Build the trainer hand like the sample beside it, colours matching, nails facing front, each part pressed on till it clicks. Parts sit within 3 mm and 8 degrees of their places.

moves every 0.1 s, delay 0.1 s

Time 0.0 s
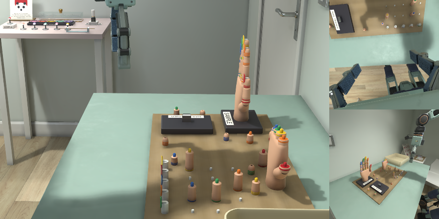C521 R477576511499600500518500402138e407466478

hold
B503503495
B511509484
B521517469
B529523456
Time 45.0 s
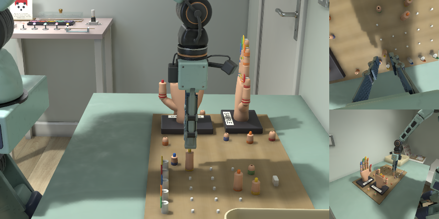C521 R515619504499600500500500400033e463480496

R500522500
R500520500
R500517500
R500512500
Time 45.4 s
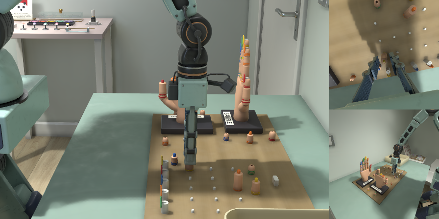C521 R515629504498600500500500400033e469485497

R500508500500500499467
R500505500
hold
R500501500
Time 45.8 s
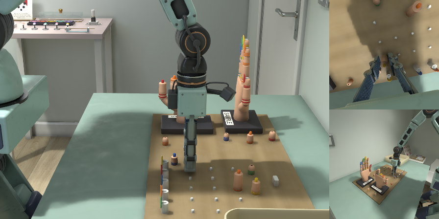C521 R515633504499600500500500400026e472487498

hold
hold
R500493500
R500483501
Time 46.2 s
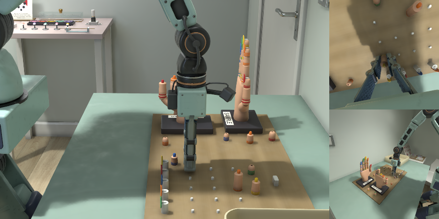C521 R515633504499600500500500400018e472487498

R499472507
R499466515
R499462526
R499461534
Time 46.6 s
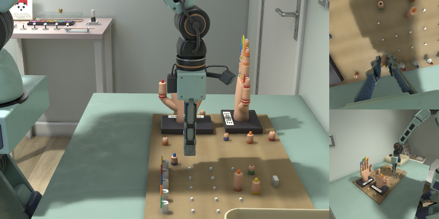C521 R515622507500600500500500400018e464481498

R499461539
R498464540
R498466542
R498468543
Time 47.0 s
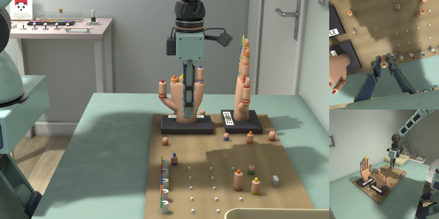C521 R515606523500600500500500400018e454475503

R499469544
R499471545
R498472547
R498475546
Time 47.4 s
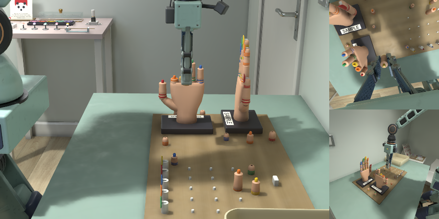C521 R515592542500600500500500400018e449474508

R499480543
R499487538
R499497529
R499504518500500500500
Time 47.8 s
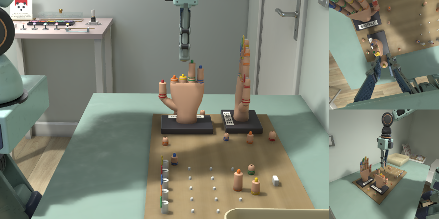C521 R514583561499600499500499400018e450476514

R500505508
hold
hold
hold
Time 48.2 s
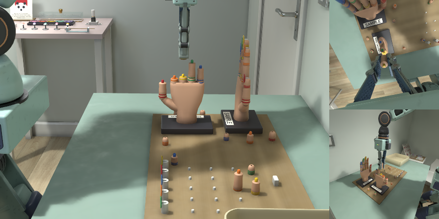C521 R514584566499600499500499400018e451477517

R500509500
R500518500
R501520500
R501516500
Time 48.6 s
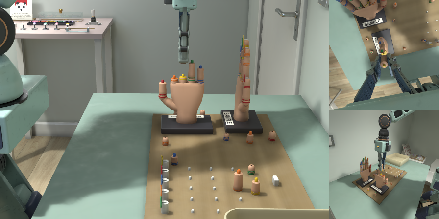C521 R514588566499600499500499400018e453478518

R499512500
R499509500
R500507500
R501507500
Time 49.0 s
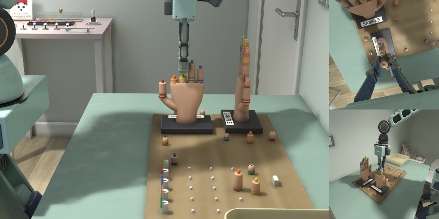C521 R514593566499600499500499400018e455480519

R500508500
R500511500
R500516500
R500519500
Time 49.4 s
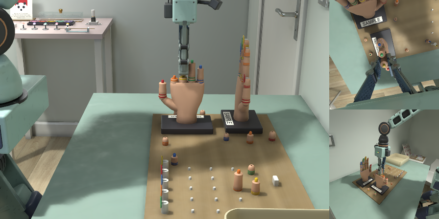C521 R514595566500600499500499400018e455480519

R500516500
hold
R500511500
R500507500
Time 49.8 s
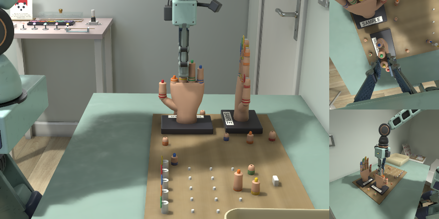C521 R514597566500600500500500400018e456481520

R500503500
R500501500
R500500500
hold
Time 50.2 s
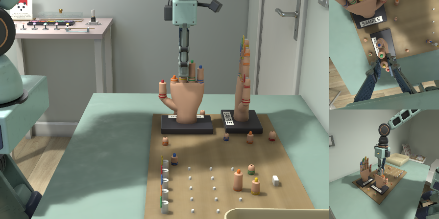C521 R514597566500600499500499400018e455481519

hold
R500500500500500500512
hold
hold
hold
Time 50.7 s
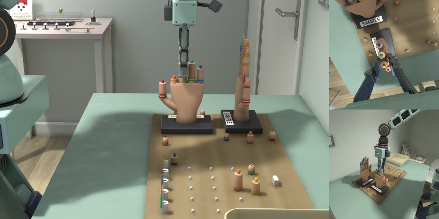C521 R514597566500600500500500400030e455480519

R500497500
R500490500500500501500
R500480500
R500471500
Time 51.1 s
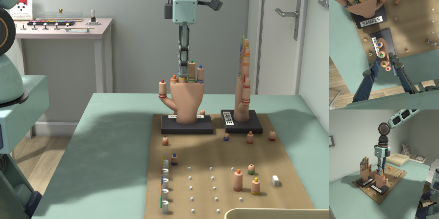C521 R514595566499600499500499400030e455480519

R500469499
R501474496
R504483488
R508493477
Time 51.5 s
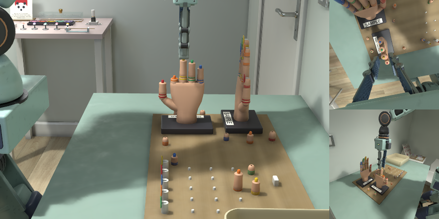C521 R514583565499600500500500400030e451477516

R511503466
R514510459
R514515456
R515517455
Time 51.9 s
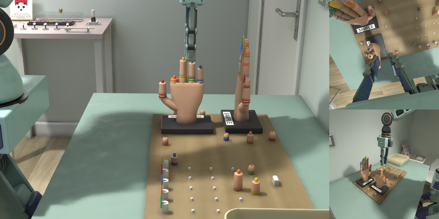C521 R518583552499600500500500400030e451475511

R514519455
R514520456
R514521457
R514522456
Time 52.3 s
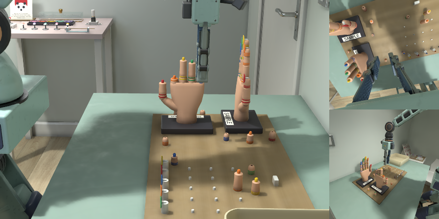C521 R524590534499600500500500400030e454476505

R514521456
R514522457
R514523458
R514523457
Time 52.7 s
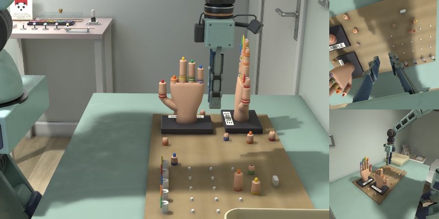C521 R530600513498600500500500400030e461479500

R514523457
R514524457
R513523461
R511521466
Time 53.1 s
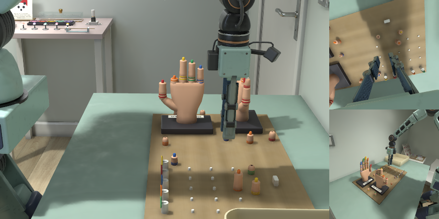C521 R536611494498600500500500400030e469485492

R509518473
R506514481
R504508490
R501503496
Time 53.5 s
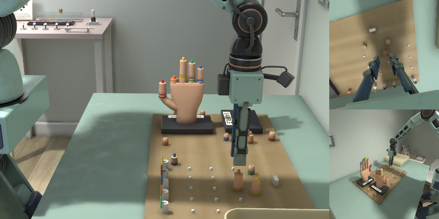C521 R540619482498600500500500400030e475490487

hold
R500500500
hold
R500504501
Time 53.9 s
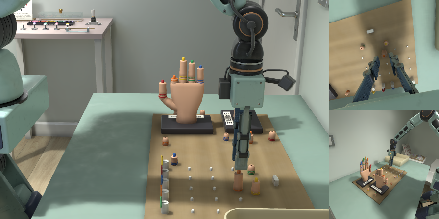C521 R540619481499600500500500400030e476491486

R499510500
R499516500
R500520500
R500521500
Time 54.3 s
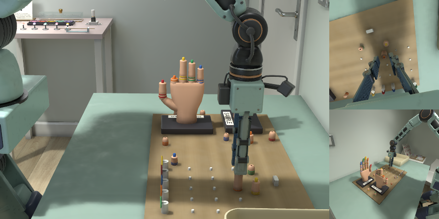C521 R540622481499600500500500400030e477493486

R500519500
R500514500500500499500
R500510500
R500507500500500500470
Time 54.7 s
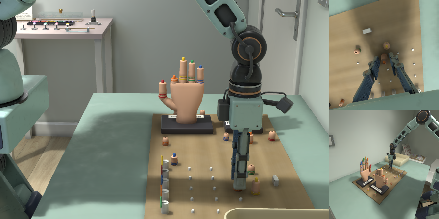C521 R540631481498600500500500400030e481497486

hold
R500502500
hold
R500500500
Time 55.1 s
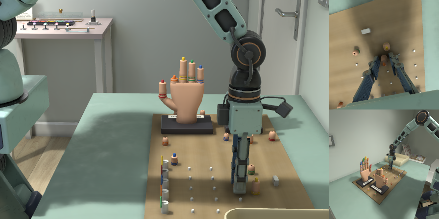C521 R540633481499600500500500400030e482498486

hold
hold
hold
hold
